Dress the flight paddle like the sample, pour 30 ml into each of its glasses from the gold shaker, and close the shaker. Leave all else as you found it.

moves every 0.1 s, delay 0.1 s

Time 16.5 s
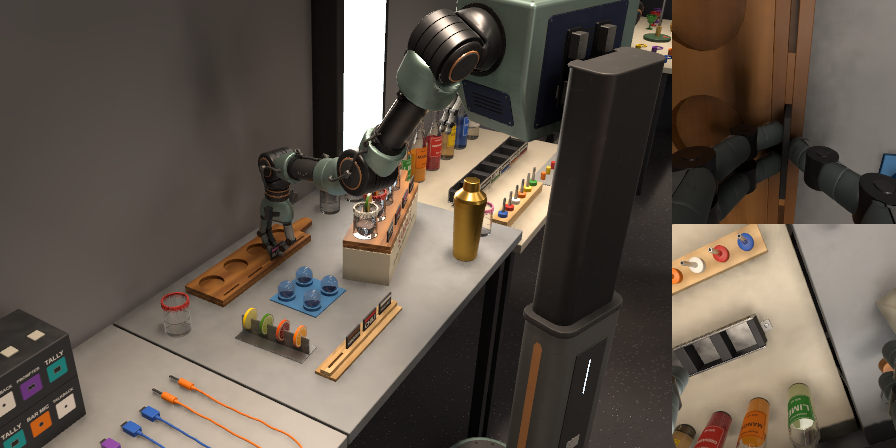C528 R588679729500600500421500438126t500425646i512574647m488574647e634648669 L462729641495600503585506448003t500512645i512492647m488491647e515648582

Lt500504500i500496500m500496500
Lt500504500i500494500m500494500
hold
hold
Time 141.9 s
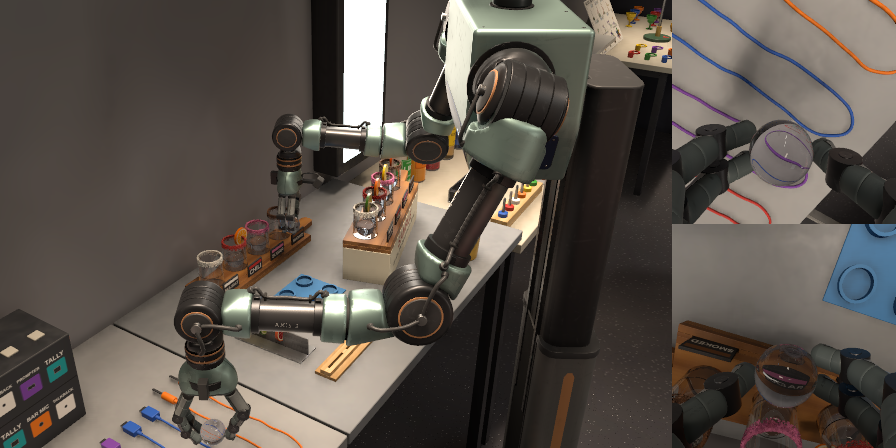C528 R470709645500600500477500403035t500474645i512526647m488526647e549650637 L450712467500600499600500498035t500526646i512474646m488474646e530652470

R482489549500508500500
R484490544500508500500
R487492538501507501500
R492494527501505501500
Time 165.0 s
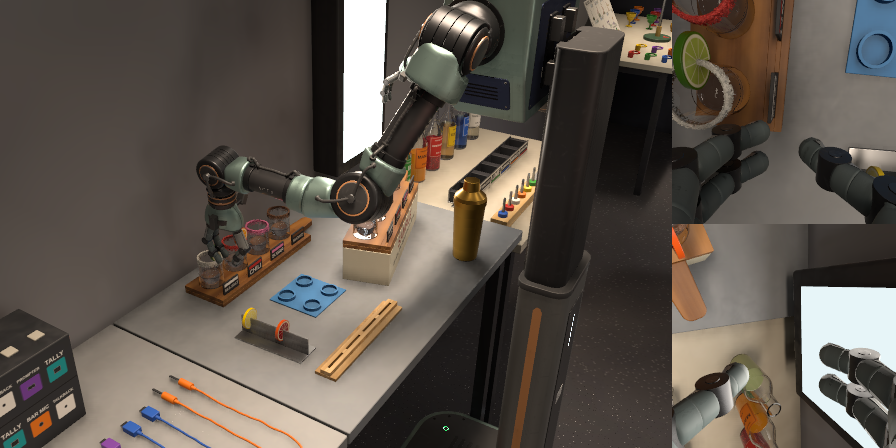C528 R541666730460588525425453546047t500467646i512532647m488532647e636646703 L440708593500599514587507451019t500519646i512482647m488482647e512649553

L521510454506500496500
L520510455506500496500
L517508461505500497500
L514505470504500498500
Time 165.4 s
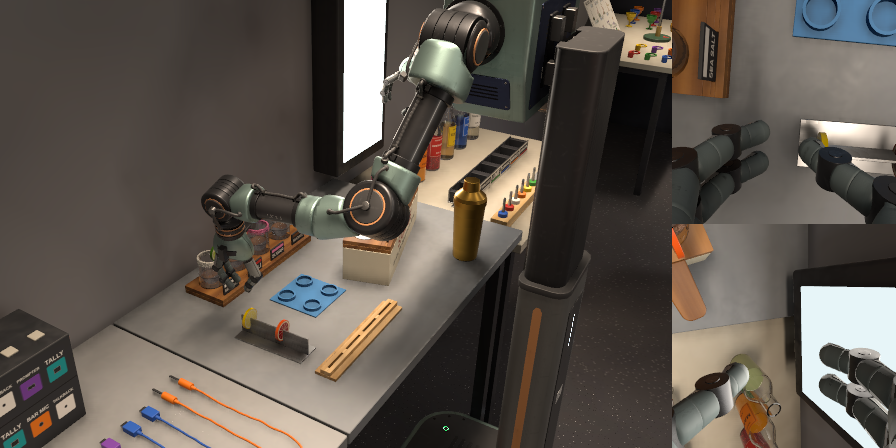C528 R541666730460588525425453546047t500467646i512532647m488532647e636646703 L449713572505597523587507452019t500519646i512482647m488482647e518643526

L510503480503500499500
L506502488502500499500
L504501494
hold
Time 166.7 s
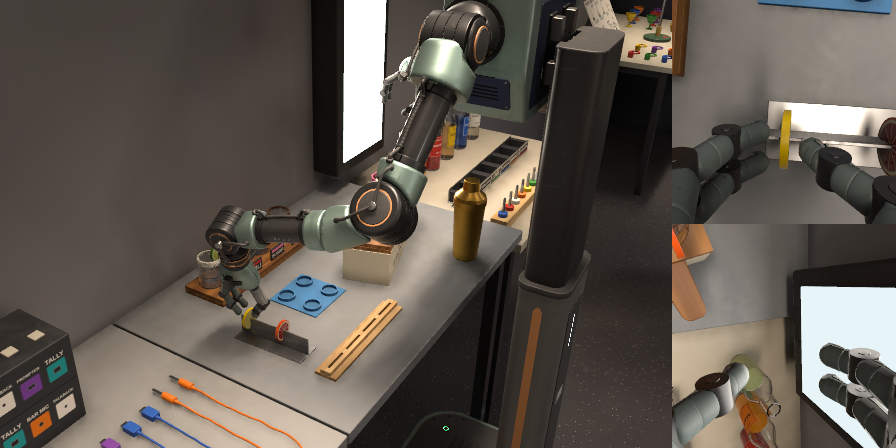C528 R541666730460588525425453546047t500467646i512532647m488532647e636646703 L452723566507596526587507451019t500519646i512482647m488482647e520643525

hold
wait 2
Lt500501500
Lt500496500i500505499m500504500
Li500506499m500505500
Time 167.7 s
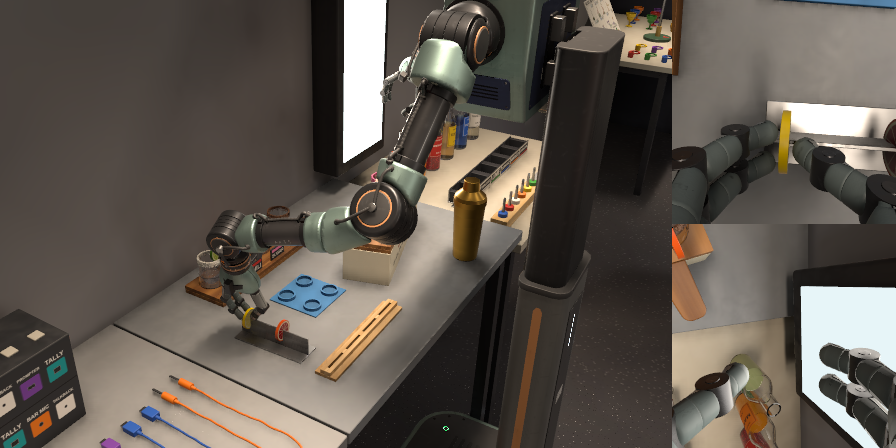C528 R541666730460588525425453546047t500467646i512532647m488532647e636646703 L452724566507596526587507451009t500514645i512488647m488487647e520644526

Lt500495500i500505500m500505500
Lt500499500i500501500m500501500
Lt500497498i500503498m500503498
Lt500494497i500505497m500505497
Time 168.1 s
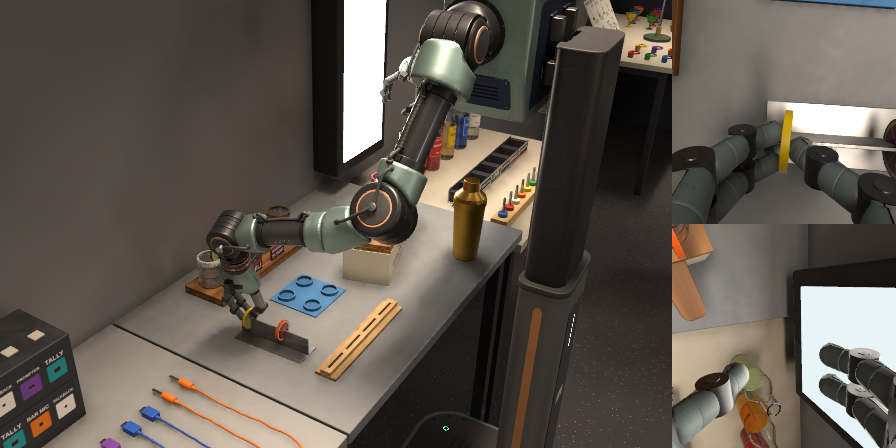C528 R541666730460588525425453546047t500467646i512532647m488532647e636646703 L452724566507596526587507451003t500511646i512491647m488491647e520644526

L501500500
Lt500493497
hold
hold
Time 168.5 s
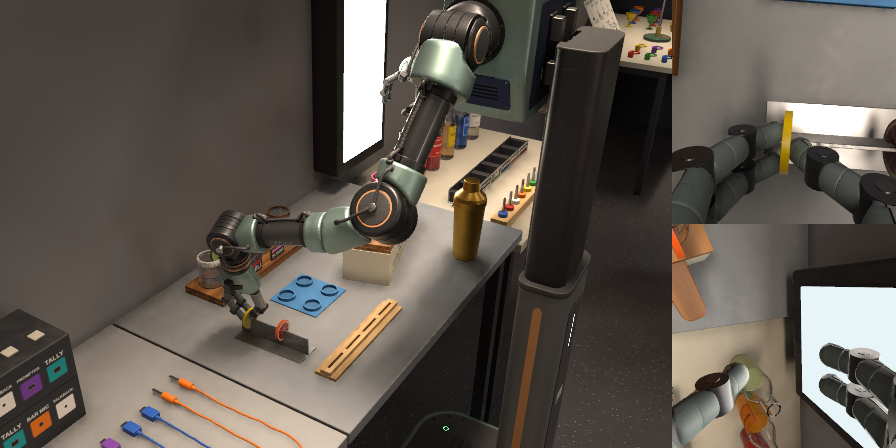C528 R541666730460588525425453546047t500467646i512532647m488532647e636646703 L452724566507596526587507451002t500511645i512492646m488491646e520644526

L501491500t500494498
L501483500
L501476500
L501473505
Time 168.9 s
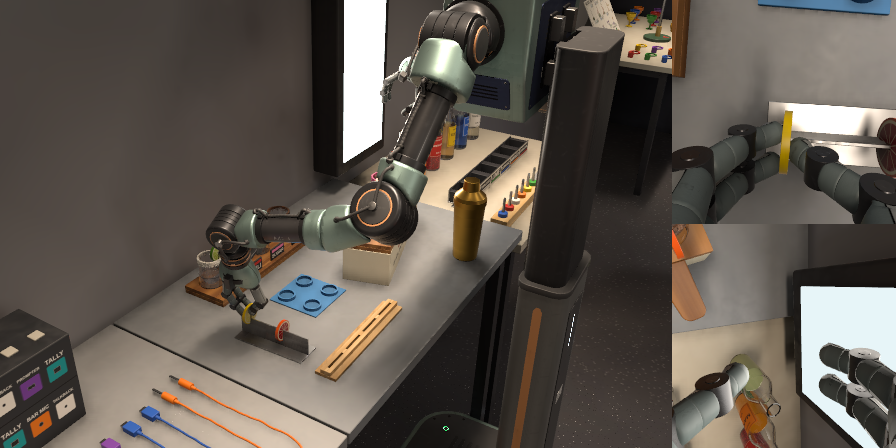C528 R541666730460588525425453546047t500467646i512532647m488532647e636646703 L452720566507596526587507451002t500511645i512492646m488491646e520643524

L500474520
L500478537
L500483550
L501488555
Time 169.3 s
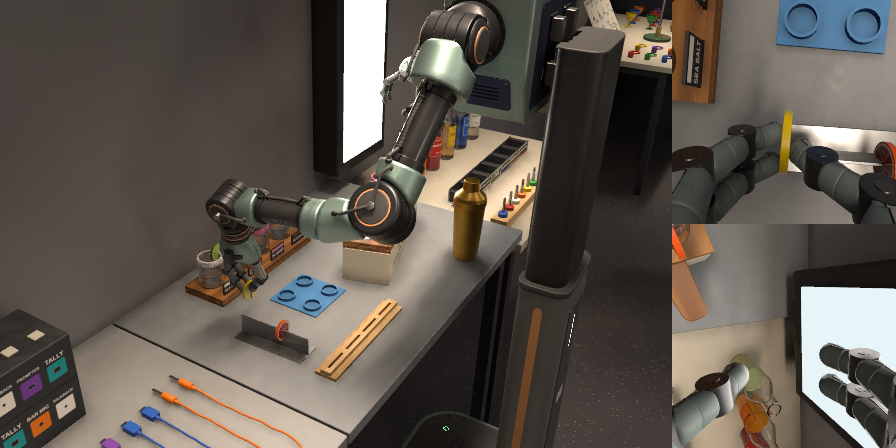C528 R541666730460588525425453546047t500467646i512532647m488532647e636646703 L452710579507596526587507451002t500511645i512492646m488491646e519645529

L501490557
L501491555
L501490555500501500500
L501491555
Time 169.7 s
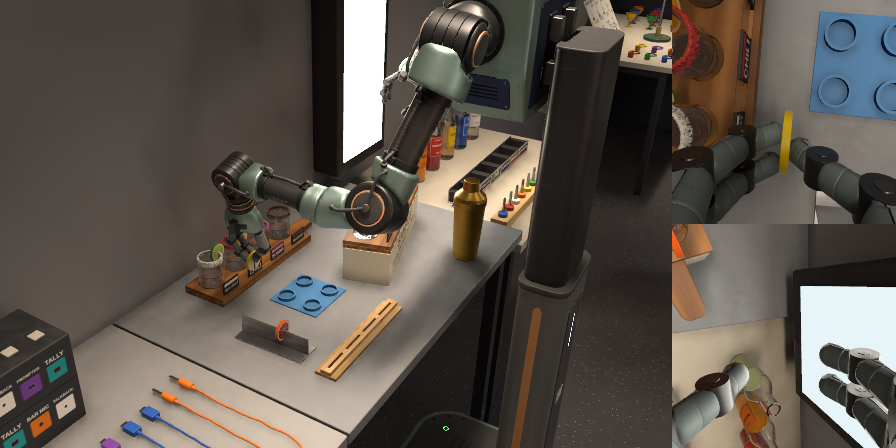C528 R541666731460588525425453546047t500467646i512532647m488532647e636646703 L452707600507596526587507451002t500511645i512492646m488491646e518651544

L501491555
L501491554
L501490553
L501490554
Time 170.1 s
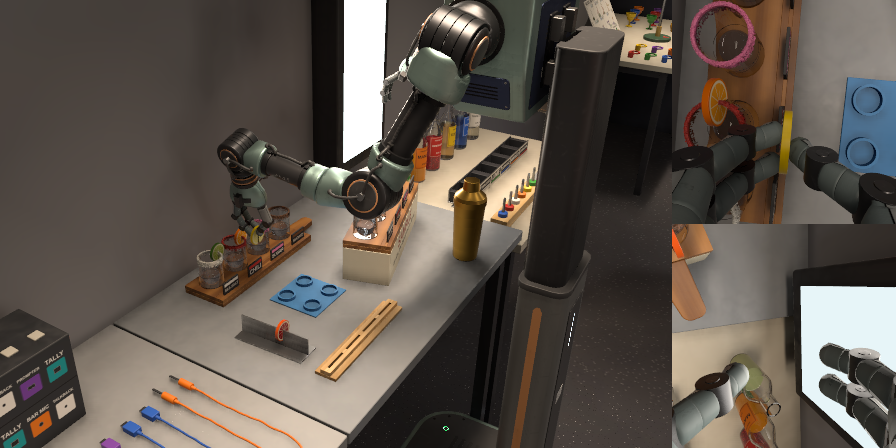C528 R541666731460588525425453546047t500467646i512532647m488532647e636646703 L452703623507596526587507450002t500511645i512492646m488491646e517653566

L501490555
L501492553
L501497548500501501500
L501504537
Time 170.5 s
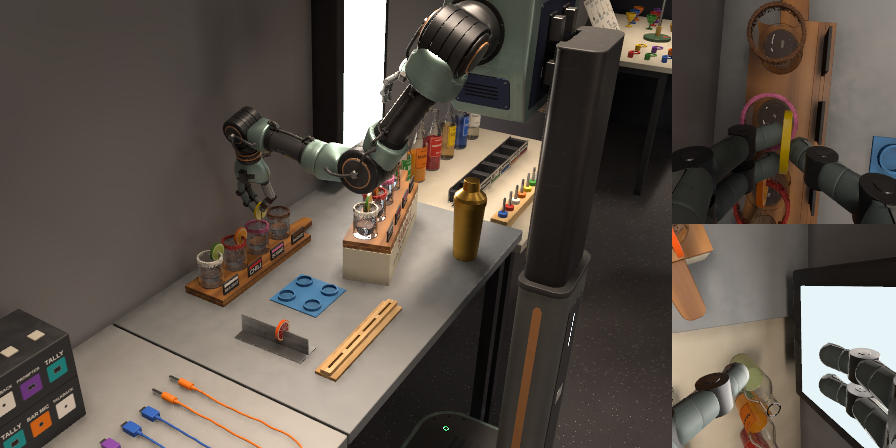C528 R541666731460588525425453546047t500467646i512532647m488532647e636646703 L452700648507596526586507450002t500511645i512492646m488491646e515647590

L501510522
L500512508
L500508500
hold
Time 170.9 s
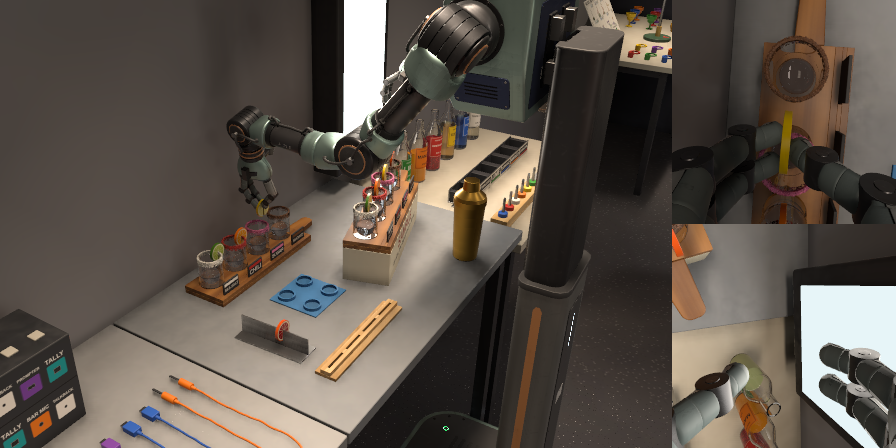C528 R541666731460588525425453546047t500467646i512532647m488532647e636646703 L452704655507596525586507450002t500510645i512492646m488491646e514644594

hold
hold
L501500498500499499500
L501502497499498497500
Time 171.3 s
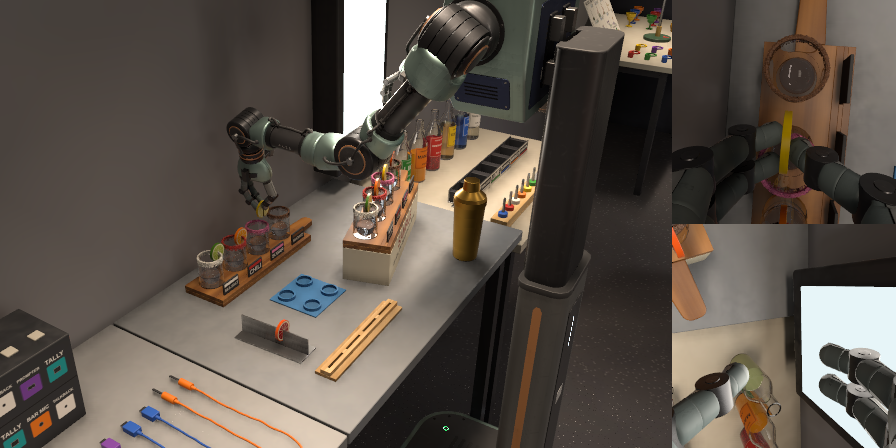C528 R541666731460588525425453546047t500467646i512532647m488532647e636646703 L452705655507596526586507450002t500510645i512492646m488491646e514644594

L500502497499497497500
L500503497499498497500
L501505498499499499500
L501507498
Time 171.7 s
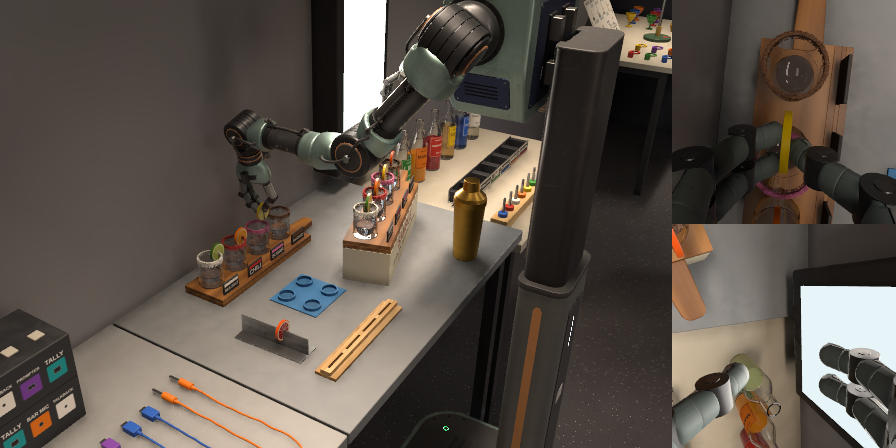C528 R541666731460588525425453546047t500467646i512532647m488532647e636646703 L452706654510596524588503452002t500510645i512492646m488491646e512643595

L501508499
L501508499
L501507499
L501508498
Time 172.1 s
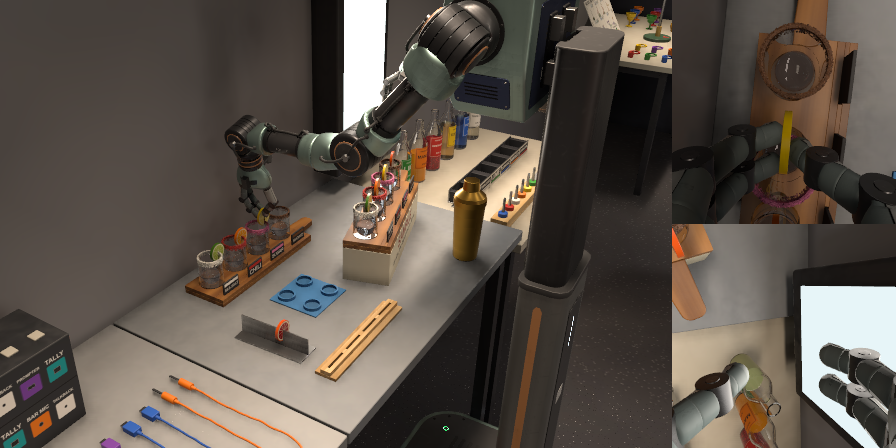C528 R541666731460588525425453546047t500467646i512532647m488532647e636646703 L452711654510597524588503453002t500510645i512492646m488491646e511642595

L500506499
L500504499
L500501499
hold
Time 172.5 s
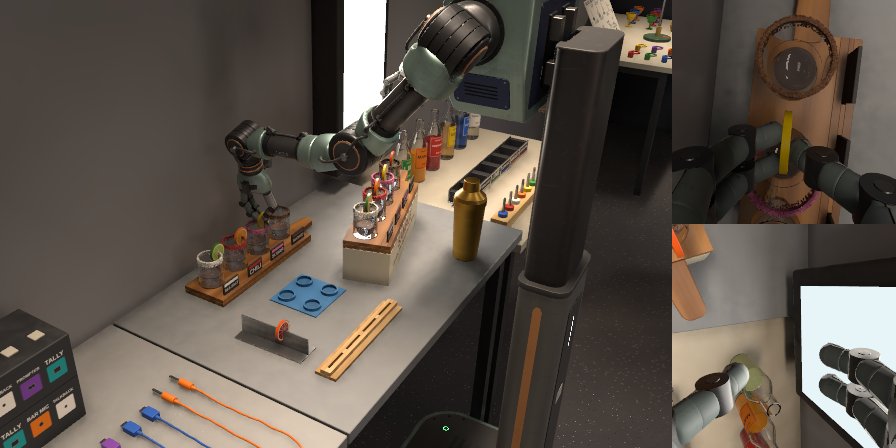C528 R541666731460588525425453546047t500467646i512532647m488532647e636646703 L452713654510597524588503453002t500510645i512492646m488491646e511642595

hold
Lt500497498i500502499m500502499
Lt500499500i500501500m500501500
Lt500502500i500499500m500499500
Lt500503500i500497500m500497500
Lt500504500i500496500m500496500
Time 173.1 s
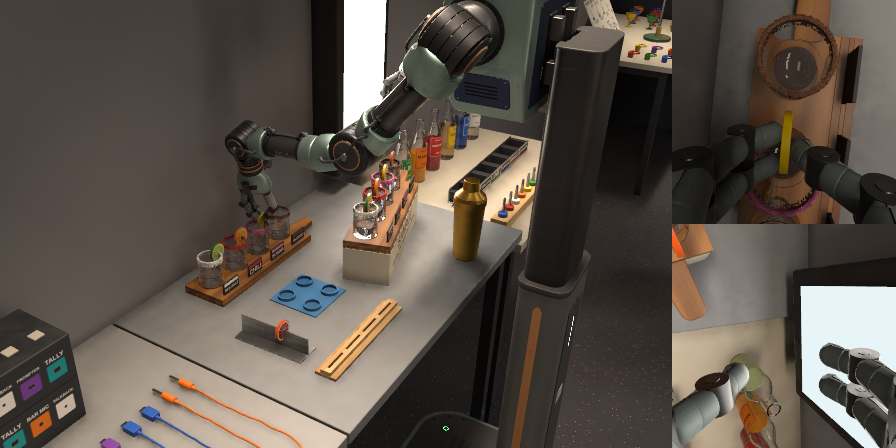C528 R541666731460588525425453546047t500467646i512532647m488532647e636646703 L452713654510597524588503453004t500512646i512491647m488491647e511642595

Lt500505500i500494500m500495500
Lt500503500m500496500
Lm500497500
Li500498500
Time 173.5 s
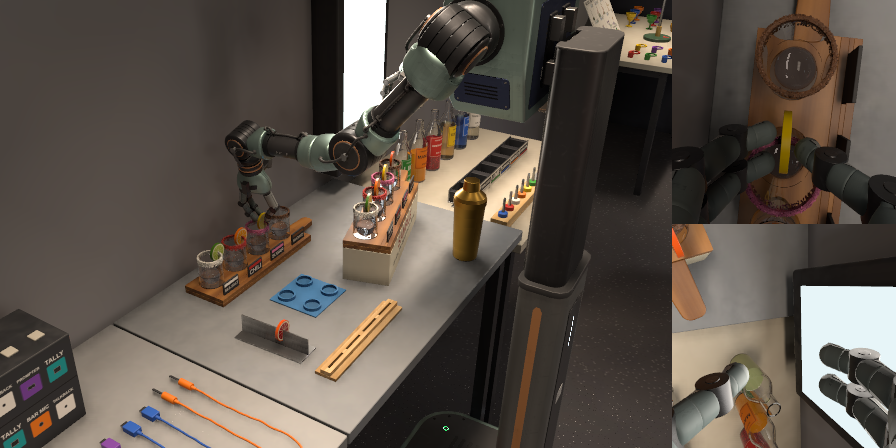C528 R541666731460588525425453546047t500467646i512532647m488532647e636646703 L452713654510597524588503453014t500517645i512485647m488485646e511642595

hold
hold
hold
L501490499t500502500i500498500m500498500
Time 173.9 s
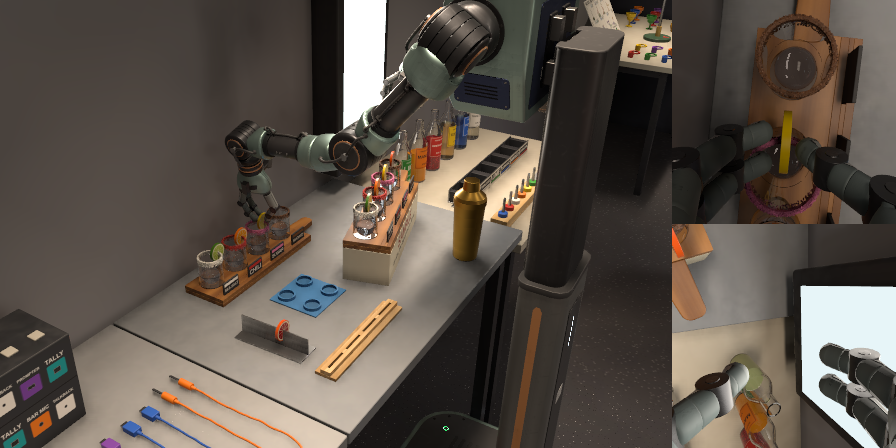C528 R541666731460588525425453546047t500467646i512532647m488532647e636646703 L452713654510597524588503453015t500517645i512484647m488484647e511642595

L501480497t500503500
L503476486501500500500t500502500m500498500
L506480472502500499500
L508490457502500499500
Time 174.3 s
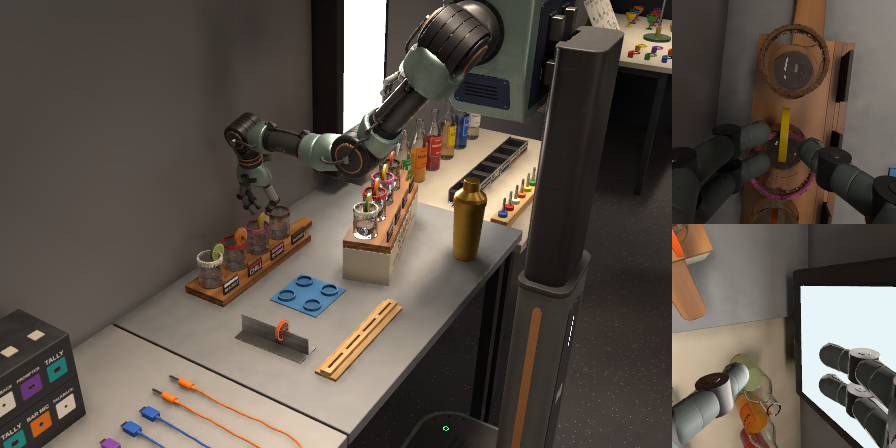C528 R541667731460588525425453546047t500467646i512532647m488532647e636646703 L453706651510596525588503453019t500519645i512482647m488482647e514646590

L509500447503500499500
L510506441503500498500
L510507442503500498500
L510507443503500499500
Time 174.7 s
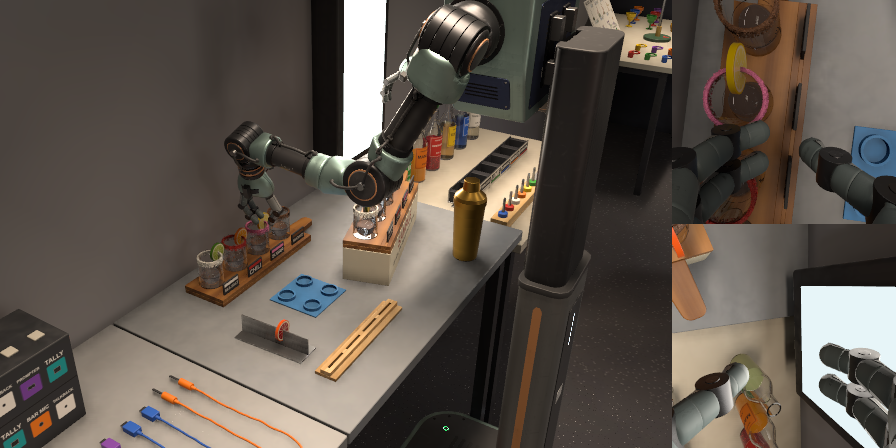C528 R541666730460588525425453546047t500467646i512532647m488532647e636646703 L456705632511595528588504453020t500519645i512482647m488482647e518652575

L510506444503500499500
L511506443503501499500
L511506442503501499500
L510506444504500499500
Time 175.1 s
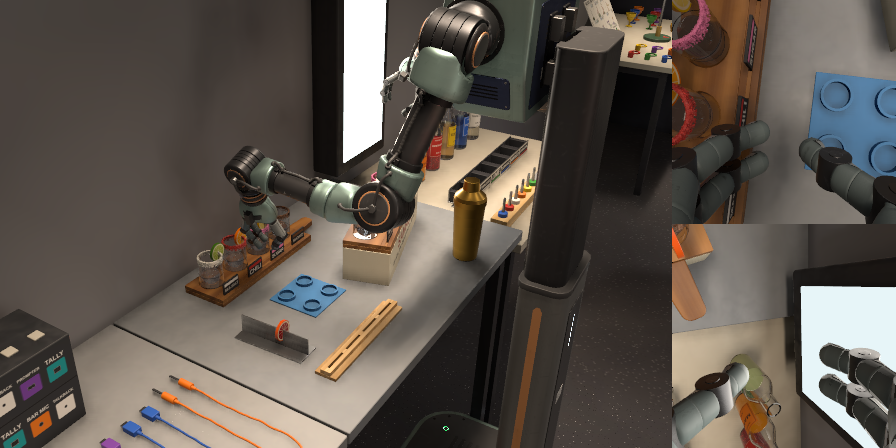C528 R541666730460588525425453546047t500467646i512532647m488532647e636646703 L461709606512594533588505452020t500519645i512482647m488482647e523653544

L510507443504500499500
L510507443503500499500
L511506444503500499500
L511506444503500499500
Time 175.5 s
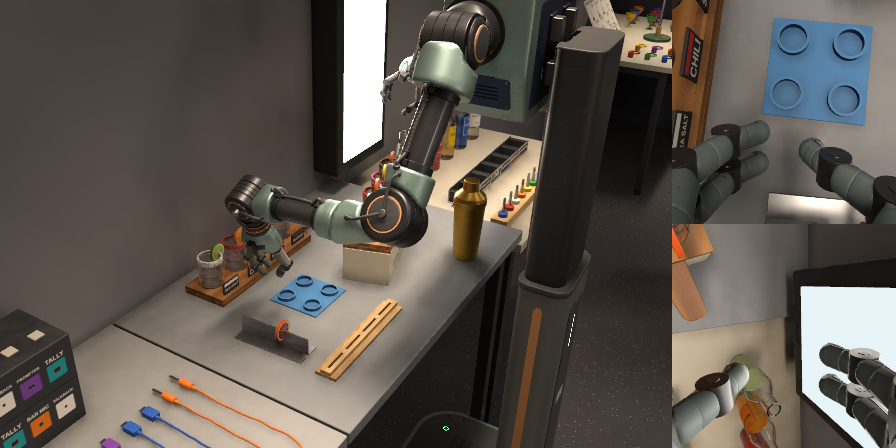C528 R541666730460588525425453546047t500467646i512532647m488532647e636646703 L464711585513592537588506453020t500519645i512482647m488482647e525645525

L510506446503500499500
L509505452503500499500
L508504460
L506502473501500499500
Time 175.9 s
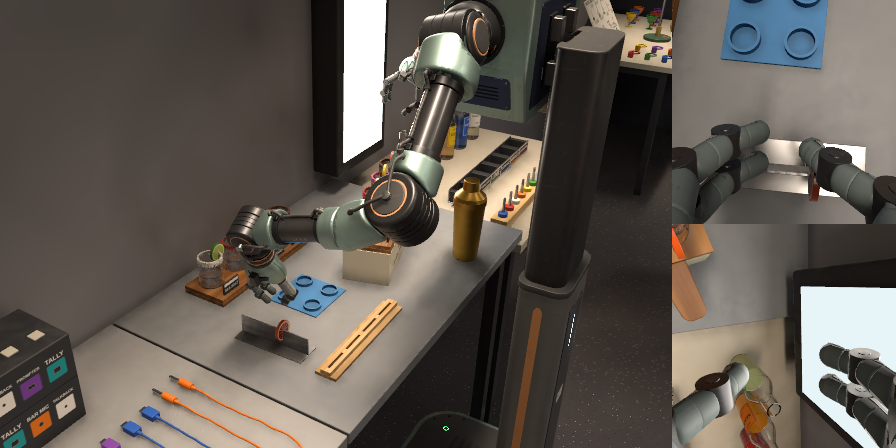C528 R541666730460588525425453546047t500467646i512532647m488532647e636646703 L469714561515590541588507453020t500519645i512482647m488482647e526628504

L504501484
L502500492
hold
hold
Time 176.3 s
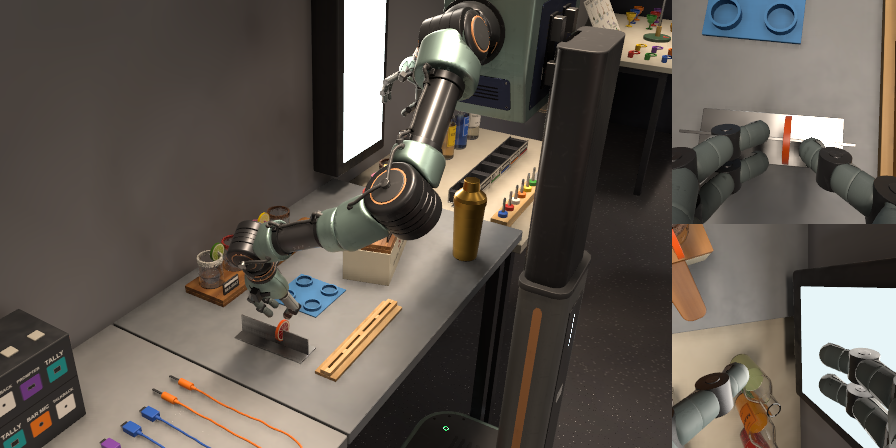C528 R541666730460588525425453546047t500467646i512532647m488532647e636646703 L470715554516590541588507453020t500519645i512482647m488482647e525626502

L502499500
L502500500
L502507500
L502515501501500500500
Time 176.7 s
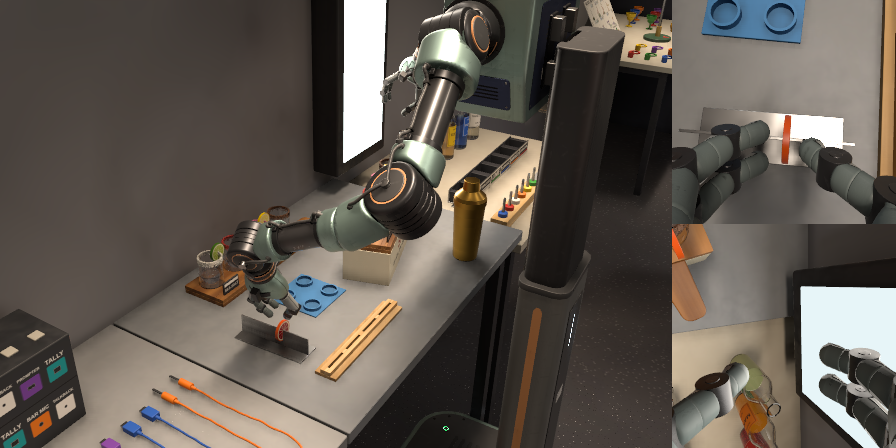C528 R541666730460588525425453546047t500467646i512532647m488532647e636646703 L470716554516590541588506453020t500519645i512482647m488482647e526627503

L502519501
L502518500
L501514500
L501509500
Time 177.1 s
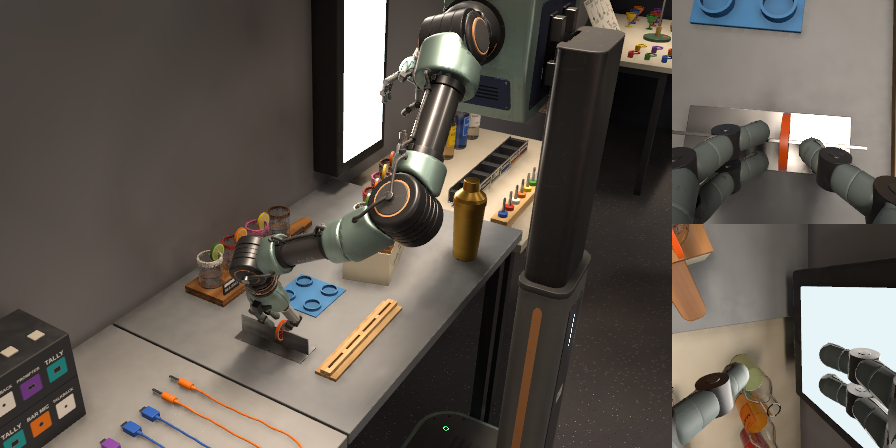C528 R541666730460588525425453546047t500467646i512532647m488532647e636646703 L470724555516589542588507453020t500519645i512482647m488482647e528634508

L501504500
hold
hold
hold
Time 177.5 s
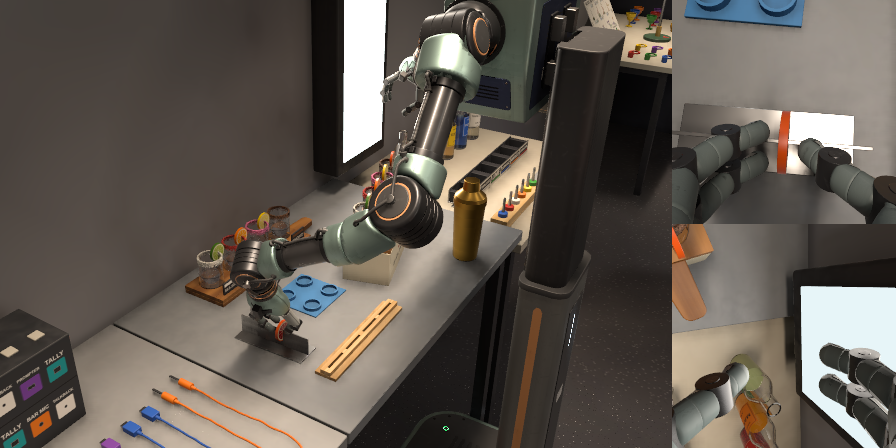C528 R541666730460588525425453546047t500467646i512532647m488532647e636646703 L470725555516589542588507453019t500518645i512482647m488482647e528634509

Lt500497501i500504500m500504500
Li500505500m500505500
L501500500t500496500i500505500m500505500
Lt500495500i500505500m500505500
Lt500495500i500505500m500505500
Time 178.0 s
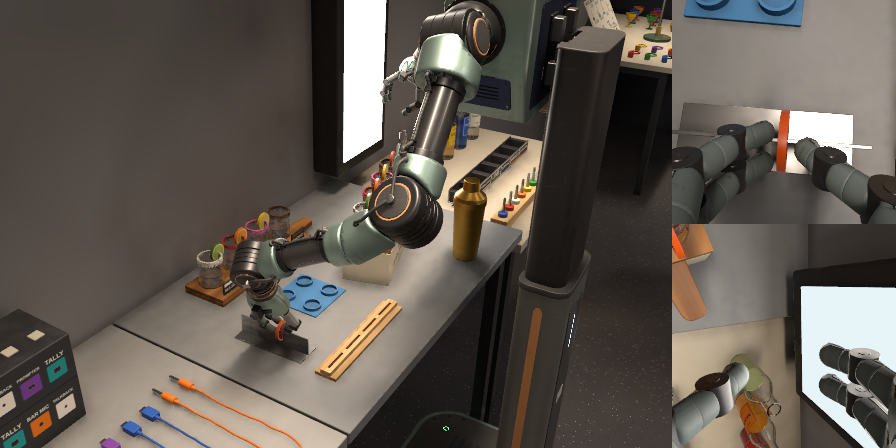C528 R541666730460588525425453546047t500467646i512532647m488532647e636646703 L470725555516589542588506453012t500515645i512486647m488486647e528634509

Lt500496500i500505500m500505500
Lt500496500i500505500m500505500
Lt500499500i500501500m500501500
Lt500497498i500503498m500503498
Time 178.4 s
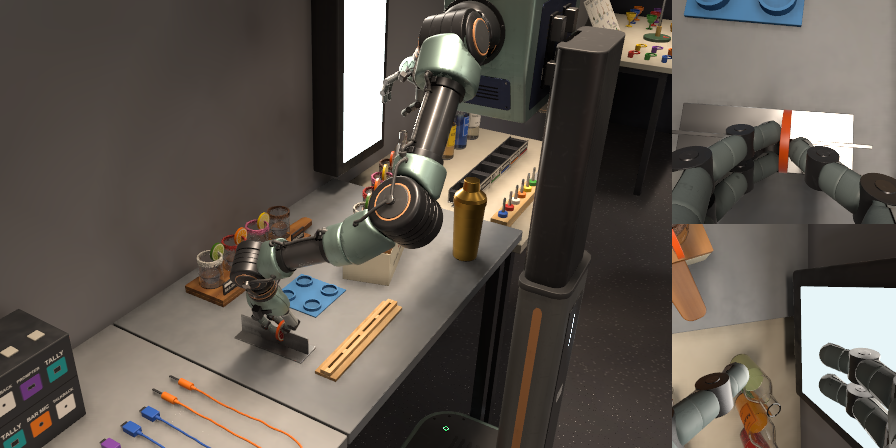C528 R541666730460588525425453546047t500467646i512532647m488532647e636646703 L470725555516589542588507453003t500511646i512491647m488491647e528634509

Lt500494497i500505497m500505497
hold
hold
L501491500t500494498
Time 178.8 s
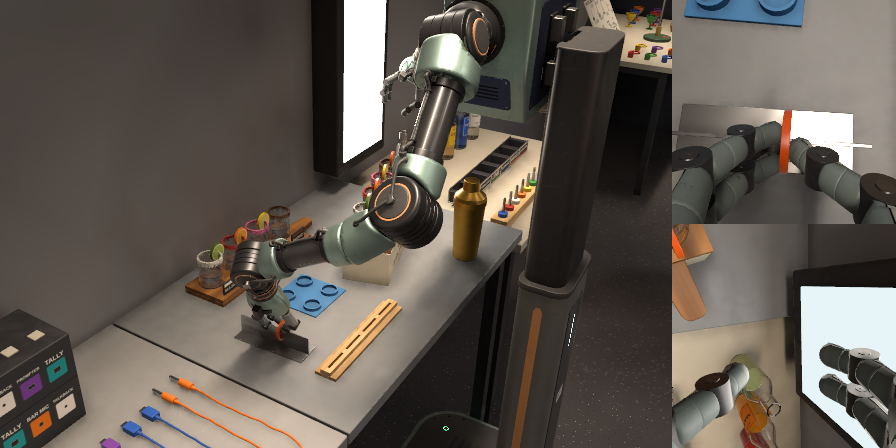C528 R541666730460588525425453546047t500467646i512532647m488532647e636646703 L470725555516589542588507453002t500511645i512492646m488492646e528634509

L501482500
L500475501
L500473506
L500475523500501500500
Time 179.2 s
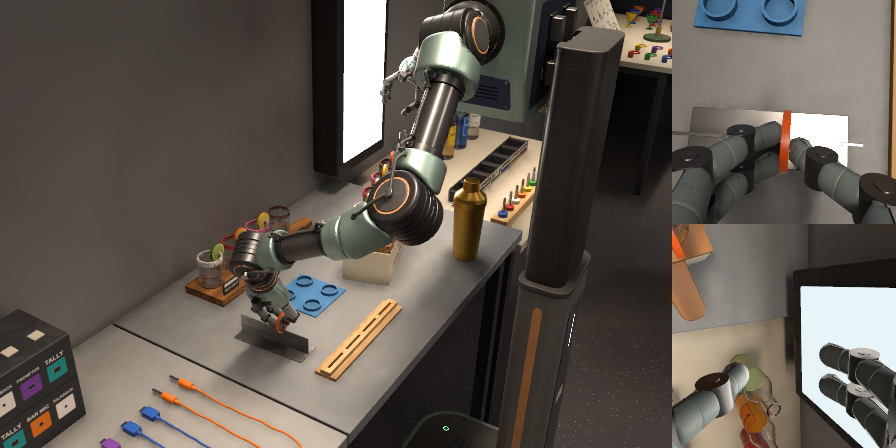C528 R541666730460588525425453546047t500467646i512532647m488532647e636646703 L470719555515589542588507453002t500510645i512492646m488491646e527630505

L500480541
L499486553
L498490557
L498492558
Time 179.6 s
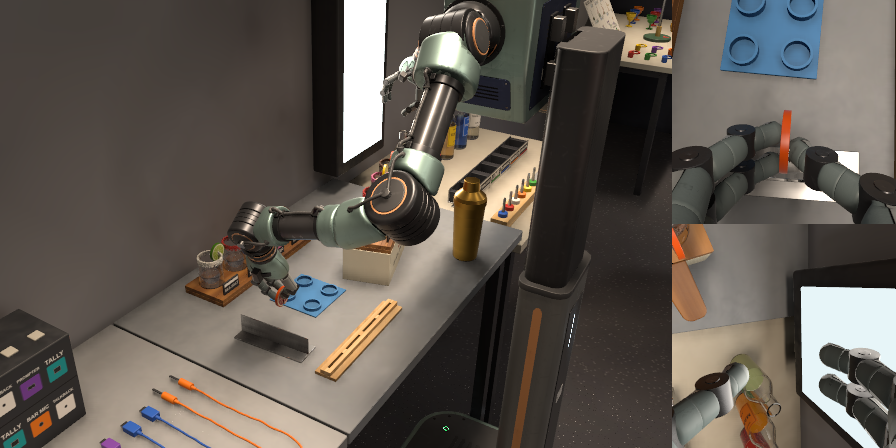C528 R541666730460588525425453546047t500467646i512532647m488532647e636646703 L469711569516589542588507452002t500510645i512491646m488491646e526633508

L499493556
L499492558500501500500
L499492556
L498492557
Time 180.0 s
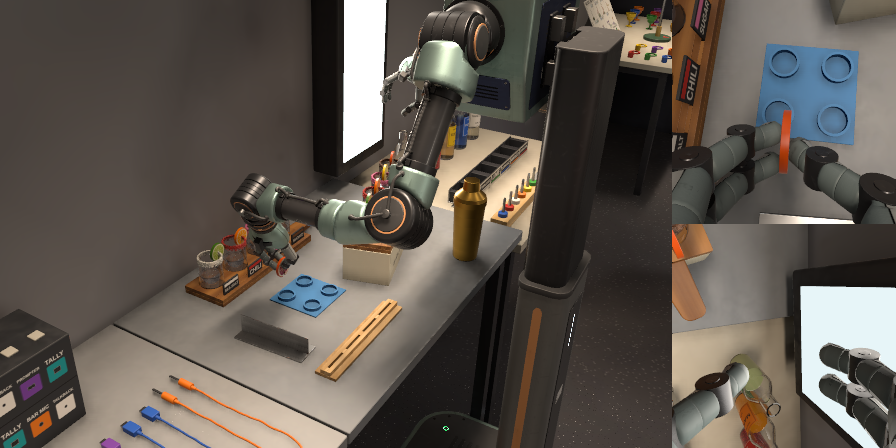C528 R541666730460588525425453546047t500467646i512532647m488532647e636646703 L468707597516589542587507451002t500510645i512491646m488491646e526651534

L499493556
L498492557
L499492556
L498492557500501501500
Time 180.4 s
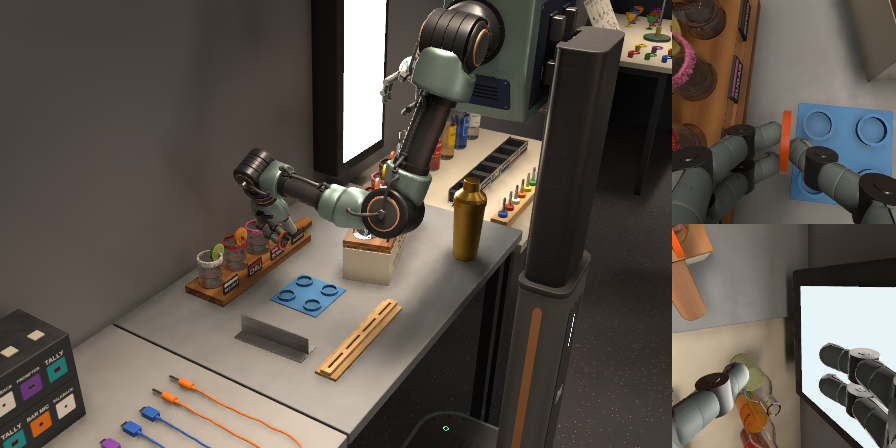C528 R541666730460588525425453546047t500467646i512532647m488532647e636646703 L467705618517590541587506451002t500510645i512491646m488491646e526655553

L499493556
L498492555
L498492554501500500500
L498492555
